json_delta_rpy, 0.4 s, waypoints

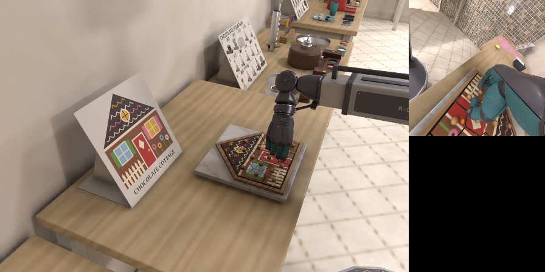R 479 232 66, -3 -2 -100, -52 86 0, 10, tips 17 27 104, 17 69 105, 7 35 83, -9 31 76, -18 31 66. Base. Camera 29 1027 721, 59 -59 -55, -69 -72 4

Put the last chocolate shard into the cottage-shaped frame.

{"arm": {"position": {"x": 0.0, "y": 0.0, "z": 32.0}, "rotation": {"roll": 1.5, "pitch": -1.6, "yaw": 0.0}, "thumb": {"thumb_x": 0.1, "thumb_y": -0.8, "thumb_z": 0.1}, "index": {"index_x": -0.3, "index_y": 0.1, "index_z": -0.2}, "middle": {"middle_x": -0.1, "middle_y": 0.9, "middle_z": 3.2}, "ring": {"ring_x": 0.0, "ring_y": 0.4, "ring_z": 0.9}, "little": {"little_x": 0.1, "little_y": 0.8, "little_z": 4.6}}, "base": {"forward": -0.1, "left": 0.0, "turn_left": 0.0}}
